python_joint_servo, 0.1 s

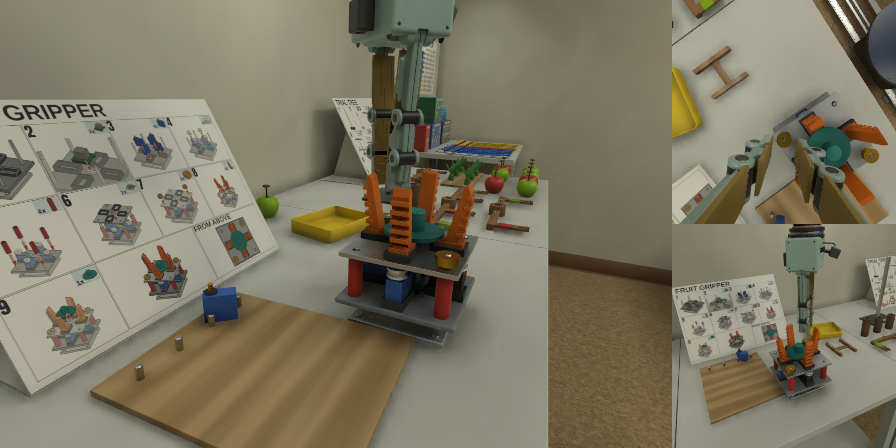R joints 33 43 100 0 37 125, 700 -426 180, 0 1 -100, -38 92 1, 34. Torso joints 158. Base. Camera 758 120 278, 3 -95 -31, -100 -3 2
arm.servo_j([0.567, 0.756, 1.744, 0.006, 0.647, 2.180])
arm.gripper.move(0.034)
torso.move(0.158)
base.move(0.000, 0.000, 0.000)

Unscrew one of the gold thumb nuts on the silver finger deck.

arm.servo_j([0.567, 0.779, 1.758, 0.002, 0.602, 2.227])
